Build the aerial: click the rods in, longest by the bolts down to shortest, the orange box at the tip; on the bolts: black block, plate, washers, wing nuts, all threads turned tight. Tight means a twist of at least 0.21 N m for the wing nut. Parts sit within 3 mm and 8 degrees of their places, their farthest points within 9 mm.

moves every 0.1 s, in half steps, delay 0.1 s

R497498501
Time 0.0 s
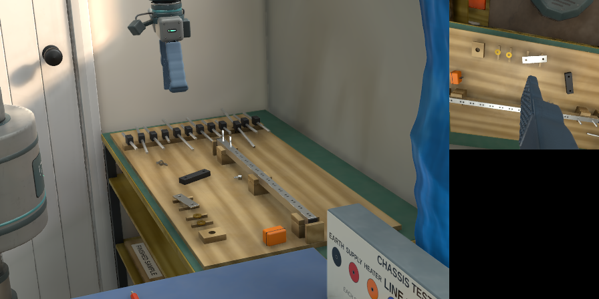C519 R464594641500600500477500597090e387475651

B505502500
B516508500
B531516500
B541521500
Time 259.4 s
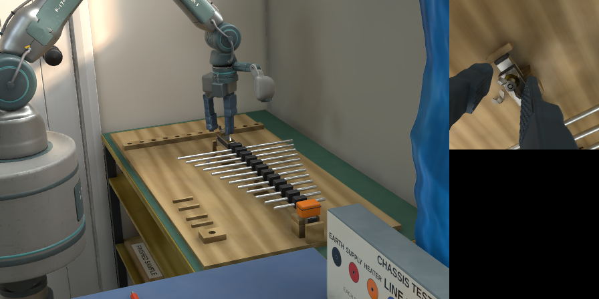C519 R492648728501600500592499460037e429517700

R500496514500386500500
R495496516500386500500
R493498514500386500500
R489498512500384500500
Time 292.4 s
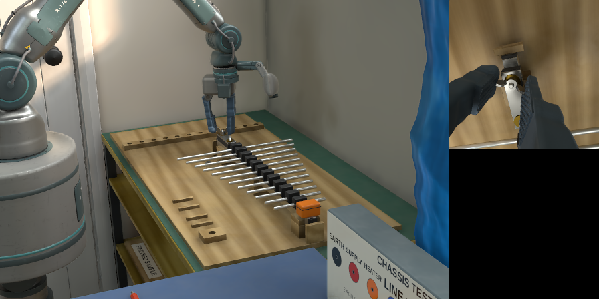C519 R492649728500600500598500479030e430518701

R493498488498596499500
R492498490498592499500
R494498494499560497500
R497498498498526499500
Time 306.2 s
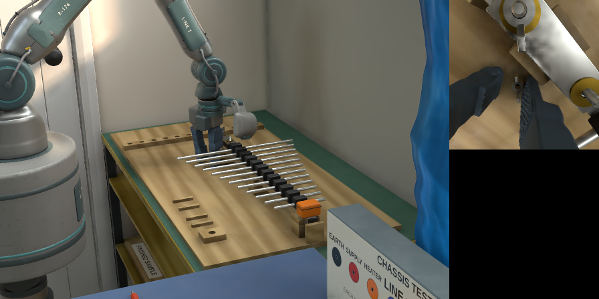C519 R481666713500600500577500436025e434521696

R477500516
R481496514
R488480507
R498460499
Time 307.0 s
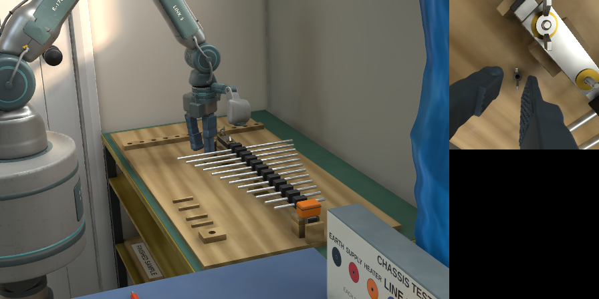C519 R478657715500600500577500436025e428515696

hold
R498498499
hold
R498496499500492500512
R497498501500478500500
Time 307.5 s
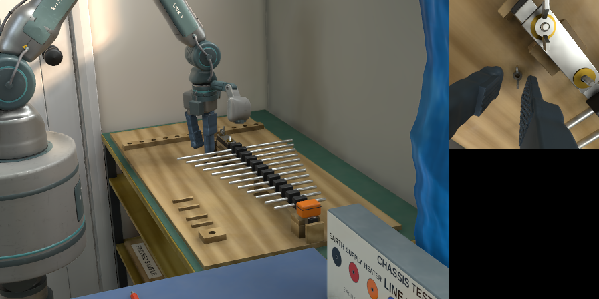C519 R478656716500600500577500436025e427514696

R498498503500460500500
R498500506500442500500
R498502506500428500500
R498502506500420500500
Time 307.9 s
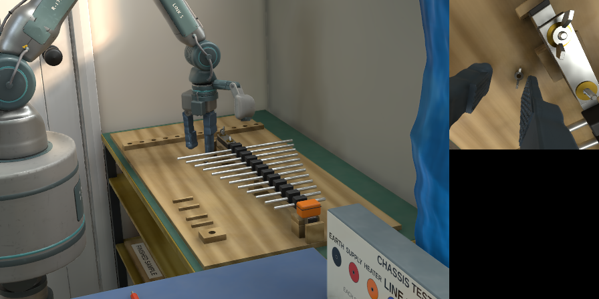C519 R478657716500600500590500457037e427515696

R498502506500420500500
R498502506502420501500
R498502506502420501500
R500502507501420498500
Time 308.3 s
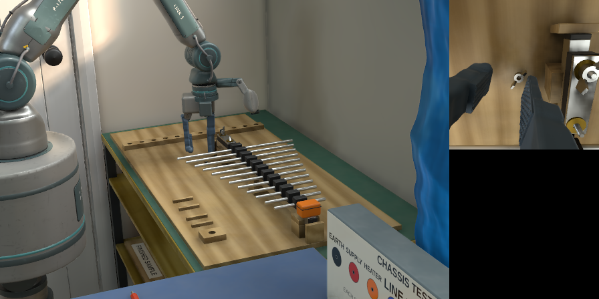C519 R478658718500600500599500511037e428515697

R499502509501420498500
R497502508500420500500
R498502506500420500500
R498502506500422500500
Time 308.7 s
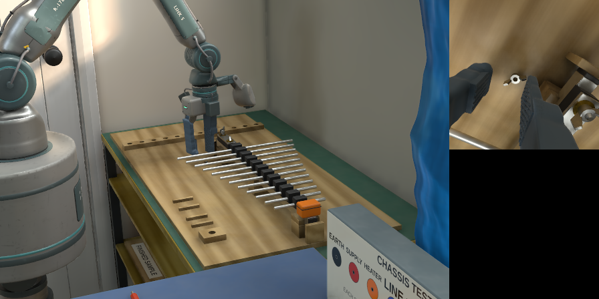C519 R478658720500600500578500562037e428516699

R497502505502434501500
R498504503502452501500
R499502502500472500500
R500500500
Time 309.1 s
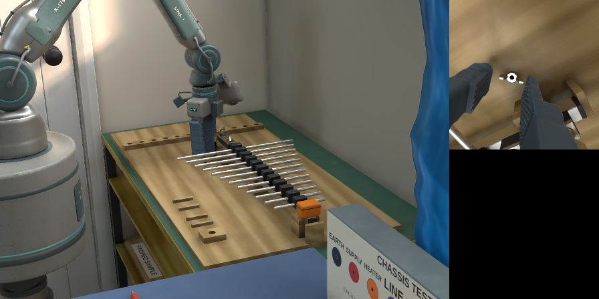C519 R478659721500600500542500591037e429517699

hold
hold
R498512499
R498524499
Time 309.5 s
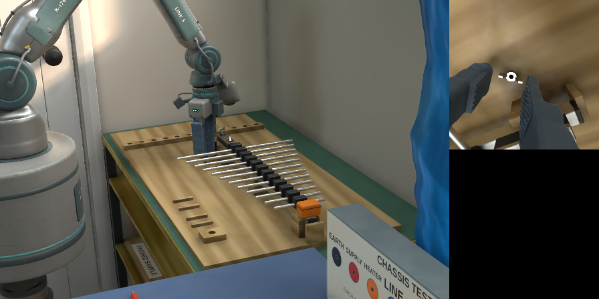C519 R478660721500600500538500593037e429517700

R497532498
R496526495
R496516495
hold
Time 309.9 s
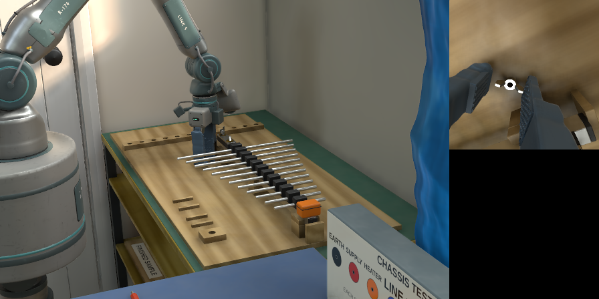C519 R478666721500600500538500593037e432520701

hold
R498498499500500500486
hold
hold
hold
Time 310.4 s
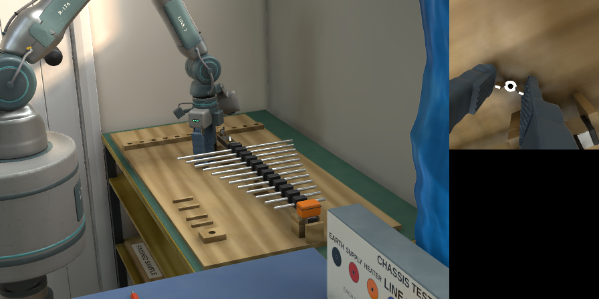C519 R478666721500600500538500593030e432521701

hold
hold
R498498499500500500492
hold
hold
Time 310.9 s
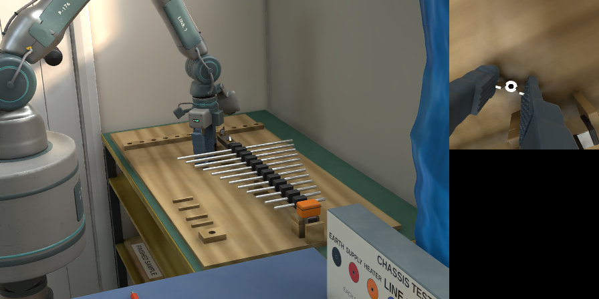C519 R478666721500600500538500593030e432521701

R498476499
R498454499501496498500
R502430497501482498500
R505422496500464500500
